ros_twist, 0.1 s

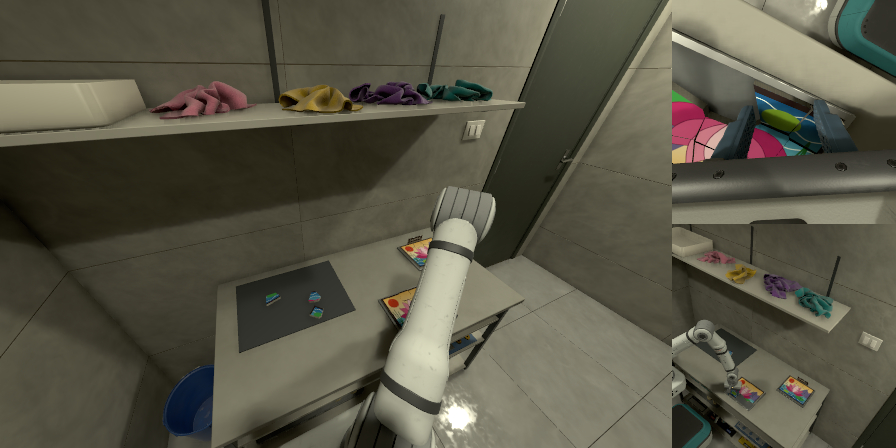R 337 -363 32, 0 0 -100, -50 86 0, 56. Base. Camera 5 115 824, 76 -32 -56, -39 -92 0

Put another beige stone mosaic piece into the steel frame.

twist: {linear: {x: 0.008, y: 0.018, z: 0.040}, angular: {x: 0.00, y: 0.00, z: 0.00}}
gripper: {position: 0.056}
cmd_vel: {linear: {x: 0.000, y: 0.000}, angular: {z: 0.00}}
